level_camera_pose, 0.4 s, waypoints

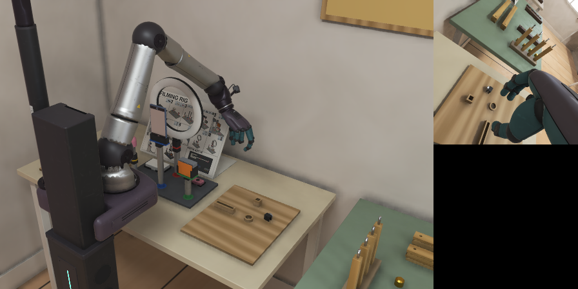R 102 779 1457, 1 100 -1, 79 -1 -62, 45, tips 15 17 124, 23 77 125, 6 77 125, -10 40 66, -21 39 60. Base. Camera 1781, 1 47 88, 100 -2 0
R525695614501600499579499438045t500500500i500500500m500500500r500500500l500500500 B500500500

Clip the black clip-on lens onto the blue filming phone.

R534706608500600499536499407045l501500499
